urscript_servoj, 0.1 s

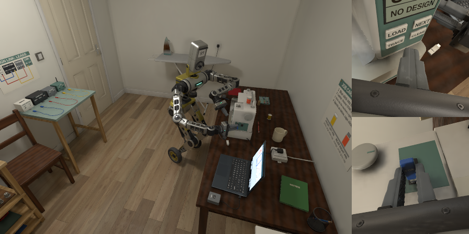R joints 49 41 -48 70 -32 40 1, 626 -162 147, 53 85 0, 0 0 -100, 17. L joints 91 5 -95 105 -149 86 94, 491 -92 168, 83 -17 -53, -20 -98 0, 0. Torso joints 287. Base. Camera 1174 -1342 1090, -59 57 -57, 71 71 -3
servoj([0.8533, 0.7211, -0.8341, 1.2236, -0.5669, 0.7053, 0.0120]) # right
rq_move(216) # right
servoj([1.5923, 0.0916, -1.6626, 1.8389, -2.5926, 1.4993, 1.6342]) # left
rq_move(255) # left
set_torso([0.287])
set_base([0.000, 0.000, 0.0000])

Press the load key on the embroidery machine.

servoj([0.8467, 0.7236, -0.8313, 1.2292, -0.5645, 0.7077, 0.0089]) # right
rq_move(255) # right
rq_move(254) # left
set_base([0.000, 0.000, 0.0001])
